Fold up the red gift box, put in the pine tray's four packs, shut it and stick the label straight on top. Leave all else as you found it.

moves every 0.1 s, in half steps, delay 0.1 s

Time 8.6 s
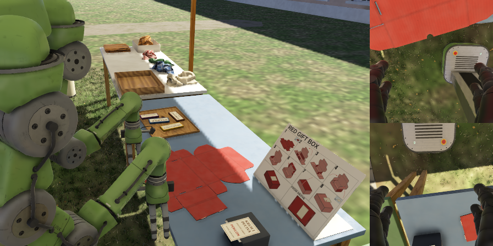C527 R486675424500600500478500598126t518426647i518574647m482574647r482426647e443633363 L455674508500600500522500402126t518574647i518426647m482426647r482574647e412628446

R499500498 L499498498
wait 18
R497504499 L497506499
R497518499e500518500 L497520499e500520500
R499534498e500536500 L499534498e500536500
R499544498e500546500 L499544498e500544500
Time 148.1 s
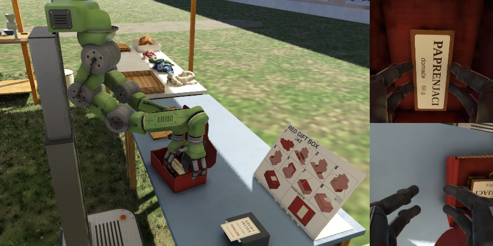C527 R518683498500600500451500587036t518474646i518526647m482526647r482474646e442630512 L501703537500600500587500550052t518534646i518466646m482466646r482534646e437627579

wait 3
L498498501t500493499i500510499m500510499r500490499
Lt501500500i500501500m500501500r500499500
Lt500501500i500499500m500499500r500501500
Lt500502500i500499500m500499500r500501500
Lt500502500i500498500m500498500r500502500
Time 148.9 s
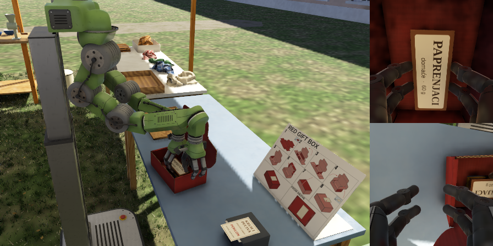C527 R518683498500600500451500587036t518474646i518526647m482526647r482474646e442630512 L501703537500600500587500550056t519536646i518464647m482464646r482536647e437627579

Lt500503500i500498500m500498500r500502500
Lt500503500i500496500m500496500r500504500
Li500497500m500497500r500503500
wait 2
L498478501
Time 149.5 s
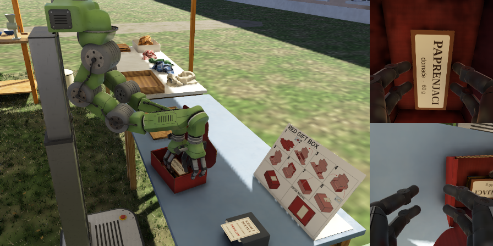C527 R517683498500600500451500587036t518474646i518526647m482526647r482474646e442630512 L501703537500600500587500550063t518540646i518460647m482461646r482540647e437627579

L498442501
L489414512
L473404533
L450422562t500503500i500497500m500497500r500503500
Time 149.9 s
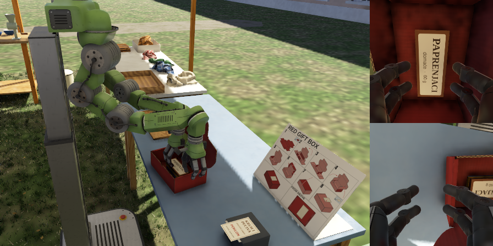C527 R518683498500600500451500587036t518474646i518526647m482526647r482474646e442630512 L500693537501600500587500550063t518540646i518460647m482460646r482540647e435625580

L429458591
L416488609501496504500m500497500
L411500614501488504500
L412504616501478502500
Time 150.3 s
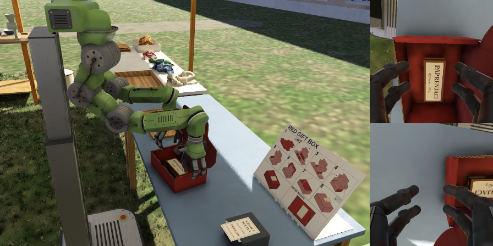C527 R517683498500600500451500587036t518474646i518526647m482526647r482474646e442630512 L487682554501600499586499551068t518542646i518458647m482458646r482542647e420628593

L412504616501468504500
L428504619501462504500
L458504627503458503500
L498504630503456501500
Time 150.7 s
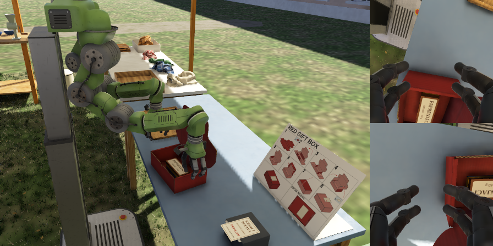C527 R517683498500600500451500587036t518474646i518526647m482526647r482474646e442630512 L471682579501600499574500567069t518543646i518458647m482457646r482543647e398629606

L539502626503458501500
L558502626503460501500
L553500632503460501500
L520500635503458501500
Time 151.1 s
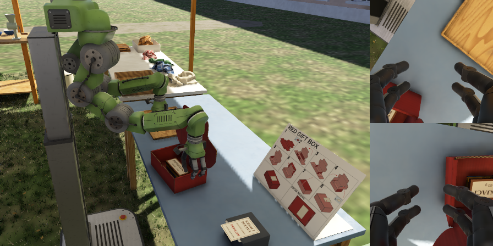C527 R517683498500600500451500587036t518474646i518526647m482526647r482474646e442630512 L476683605500600499550501586069t518543646i518458647m482457646r482543647e400629607

L476500634502458499500
L442500629504460499500
L428500625504460499500
L425500624503460501500
